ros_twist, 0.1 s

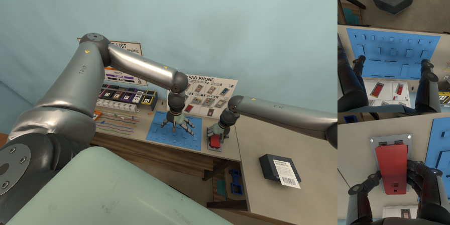R 561 -74 31, 1 0 -100, -24 97 0, 51, tips 0 -35 145, 23 33 146, 0 33 146, -23 34 146. L 453 166 129, 0 0 -100, -25 97 0, 126, tips 0 76 145, 23 -103 129, 0 -74 147, -23 -102 129. Base. Head 27 50. Camera 130 41 687, 57 29 -77, 45 -89 0

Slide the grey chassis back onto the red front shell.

right_twist: {linear: {x: 0.000, y: 0.000, z: 0.000}, angular: {x: 0.00, y: 0.00, z: 0.00}}
right_gripper: {position: 0.052}
right_thumb: {thumb_x: 0.000, thumb_y: 0.000, thumb_z: 0.000}
right_index: {index_x: 0.000, index_y: 0.000, index_z: 0.000}
right_middle: {middle_x: 0.000, middle_y: 0.000, middle_z: 0.000}
right_ring: {ring_x: 0.000, ring_y: 0.000, ring_z: 0.000}
left_twist: {linear: {x: 0.000, y: 0.000, z: 0.000}, angular: {x: 0.00, y: 0.00, z: 0.00}}
left_gripper: {position: 0.126}
left_thumb: {thumb_x: 0.000, thumb_y: 0.000, thumb_z: 0.000}
left_index: {index_x: 0.000, index_y: 0.000, index_z: 0.000}
left_middle: {middle_x: 0.000, middle_y: 0.000, middle_z: 0.000}
left_ring: {ring_x: 0.000, ring_y: 0.000, ring_z: 0.000}
cmd_vel: {linear: {x: 0.000, y: 0.000}, angular: {z: 0.00}}
head: {pan: 0.00, tilt: 0.00}
